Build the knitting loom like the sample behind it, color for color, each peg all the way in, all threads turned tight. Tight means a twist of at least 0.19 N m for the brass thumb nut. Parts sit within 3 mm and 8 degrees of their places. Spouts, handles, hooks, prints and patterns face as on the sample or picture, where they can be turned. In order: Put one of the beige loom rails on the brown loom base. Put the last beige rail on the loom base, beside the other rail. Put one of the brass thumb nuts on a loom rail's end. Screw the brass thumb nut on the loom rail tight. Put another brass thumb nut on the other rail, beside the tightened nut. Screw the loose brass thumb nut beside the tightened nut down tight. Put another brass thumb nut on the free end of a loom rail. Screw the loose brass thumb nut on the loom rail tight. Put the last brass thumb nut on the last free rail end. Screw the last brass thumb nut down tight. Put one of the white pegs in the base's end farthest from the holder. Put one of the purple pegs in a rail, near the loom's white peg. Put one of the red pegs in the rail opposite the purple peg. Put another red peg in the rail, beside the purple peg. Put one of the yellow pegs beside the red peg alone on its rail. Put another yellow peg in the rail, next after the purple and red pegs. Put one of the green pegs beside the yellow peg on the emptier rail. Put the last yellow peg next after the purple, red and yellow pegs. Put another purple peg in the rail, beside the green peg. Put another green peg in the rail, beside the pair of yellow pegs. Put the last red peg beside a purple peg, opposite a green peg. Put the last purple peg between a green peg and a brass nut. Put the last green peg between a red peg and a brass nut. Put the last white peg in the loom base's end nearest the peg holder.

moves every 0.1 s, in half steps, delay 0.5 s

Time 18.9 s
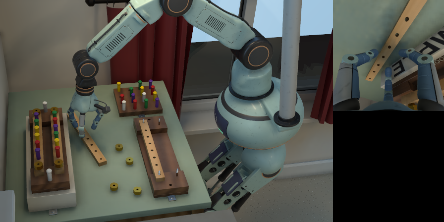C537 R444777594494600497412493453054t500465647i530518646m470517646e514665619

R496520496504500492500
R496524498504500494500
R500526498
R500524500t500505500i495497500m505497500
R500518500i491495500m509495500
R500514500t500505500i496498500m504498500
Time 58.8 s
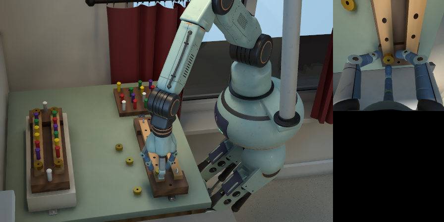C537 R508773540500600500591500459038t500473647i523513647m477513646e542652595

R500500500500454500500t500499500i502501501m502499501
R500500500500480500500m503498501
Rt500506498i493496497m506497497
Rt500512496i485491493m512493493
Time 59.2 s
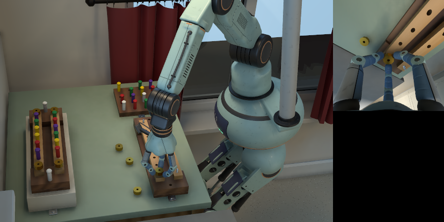C537 R508773540500600500590500543025t500480647i517510646m482510646e542652595

Rt500515494i481489490m517491490
R500500500500514500500t500513494i484490491m515491491
R500500500500534500500
R500500500500560500500
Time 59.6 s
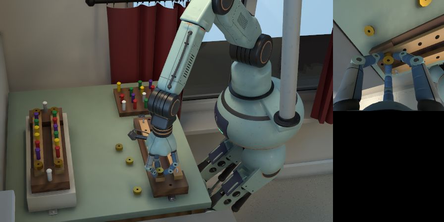C537 R508773540500600500568501573025t500479646i518510647m483509647e542652595

R500500500500584500500
R500500500500594500500
R500500500500598500500t500513493i483489490m515490490
R500500500500598498500t500515492i481488488m518489489
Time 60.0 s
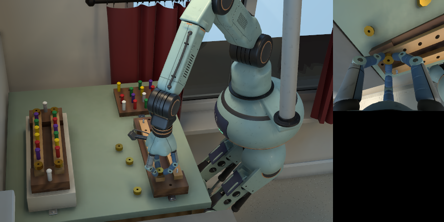C537 R508773540500600500571501570019t500483646i515509646m485509646e542652595

R500500500500598498500t500517491i479487486m520487487
R500498500500600500500t500518491i478486486
R500498500500600500500
R500498500500598500500
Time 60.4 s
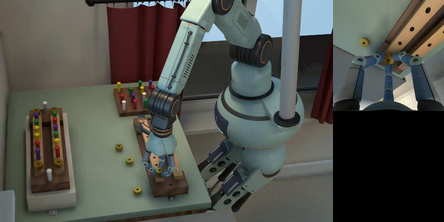C537 R508773540499600500598501521019t500483646i515509646m485509646e542652595

R500498500500598500500
R500498500500598500500
R500498500498598500500
R500498500498600500500
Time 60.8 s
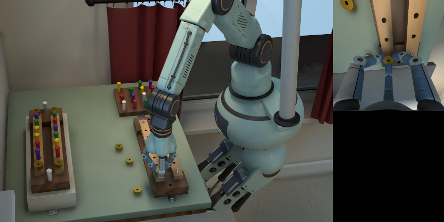C537 R508773540500600500587500450019t500483646i515509646m485509645e542652595

R500498500500598500500t500517491i479487487m519487488
R500500500500586500500t500508496i490493494m510494495
R500498500500570500500t500499500i500499500m500501500
R500498500500546500500t500498500i502501500m498501500
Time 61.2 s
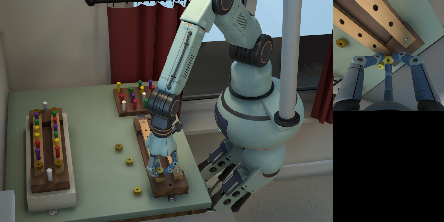C537 R508773540500600500531500405019t500483646i514509646m485509646e542652595

Rt500496500i503502500m497502500
R502500500500490500500t500493500i506504500m494503500
R500498500500466500500t500493500i506504500m494503500
R500498500500440500500
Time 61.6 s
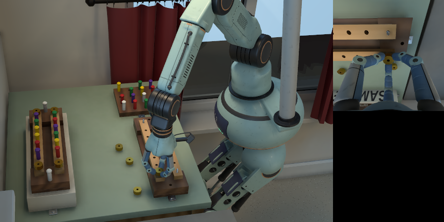C537 R508773540499600500462499408019t500482646i514509646m485509646e542652595

R500500500500414500500i503501500
R500500500500398500500t500500501
R500500500500394500500
R500500500500394500500
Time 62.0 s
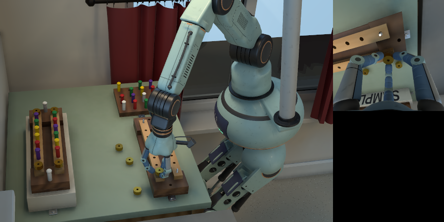C537 R508773540499600500447499415028t500478646i518511646m481511646e542652595

R500500500500394500500
R500500500500392500500
R500502500500394500500t500502500
R500502500500394502500t500506500i491495501m509494501
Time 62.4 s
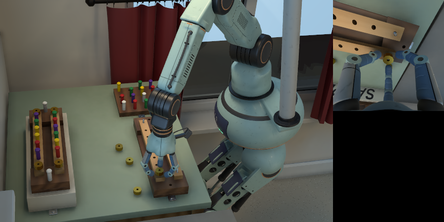C537 R508773540500600499503499400038t500473646i523514646m477514646e542652595

R500500500500394502500
R500500500500406500500t500506500i494497500m506497500
R500500500500428500500t500506499i496497499m504498499
R500500500500454500500t500505498i493496497m507496497
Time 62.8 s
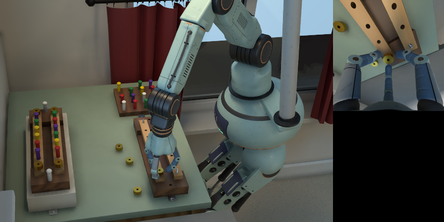C537 R508773540500600499573499432038t500473647i524514646m477514646e542652595

R500500502500480500500t500510494i484490491m516491491
Rt500517491i477486485m524487485
Rt500517491i477486485m525488484
hold
